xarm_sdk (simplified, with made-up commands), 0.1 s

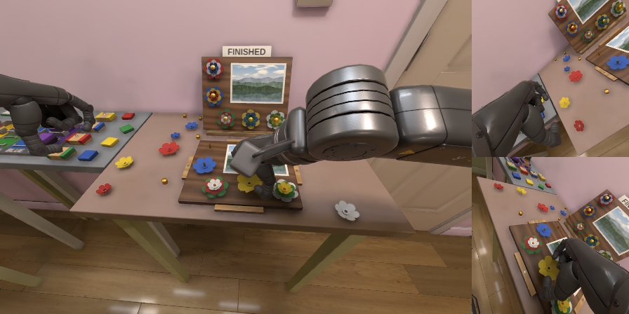R 459 -8 889, -4 6 -100, 82 57 0, 24, tips 16 19 106, 16 74 107, 6 43 73, -9 40 65, -21 39 58. L 483 330 972, 0 0 -100, -99 11 0, 33, tips 16 -13 110, 16 -80 111, 6 -44 74, -10 -40 66, -21 -39 59. Base. Head 3 26. Camera 240 6 1168, 73 4 -69, 5 -100 -1
right.set_servo_cartesian([458.6, -7.6, 889.0, 180.0, -4.2, 124.6])
right.set_gripper_position(215)
right.move_thumb(16.5, 19.1, 106.4)
right.move_index(16.5, 73.5, 107.4)
right.move_middle(6.0, 43.4, 72.9)
right.move_ring(-9.5, 40.2, 65.0)
right.move_little(-21.1, 38.9, 58.4)
left.set_servo_cartesian([483.3, 330.5, 971.9, 179.8, -0.3, -96.5])
left.set_gripper_position(296)
left.move_thumb(15.6, -13.5, 109.8)
left.move_index(15.6, -80.0, 111.0)
left.move_middle(6.1, -43.8, 73.9)
left.move_ring(-9.7, -40.4, 65.9)
left.move_little(-21.0, -38.9, 59.5)
base.move(0.0, 0.0, 0.0)
head.move(2.9, 25.7)

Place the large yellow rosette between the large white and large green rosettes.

right.set_servo_cartesian([458.6, -7.8, 883.9, 180.0, -4.2, 124.6])
right.set_gripper_position(209)
right.move_thumb(16.9, 19.2, 106.4)
right.move_index(16.2, 72.8, 107.1)
right.move_middle(6.0, 43.4, 72.4)
right.move_ring(-9.5, 40.2, 65.2)
right.move_little(-20.7, 39.4, 58.0)
left.set_gripper_position(297)
left.move_thumb(15.5, -13.4, 109.8)
left.move_index(15.7, -80.1, 111.1)
left.move_middle(6.1, -43.8, 74.0)
left.move_ring(-9.8, -40.6, 66.1)
left.move_little(-20.7, -39.0, 59.5)
base.move(0.1, -0.1, 0.0)
head.move(3.0, 25.7)
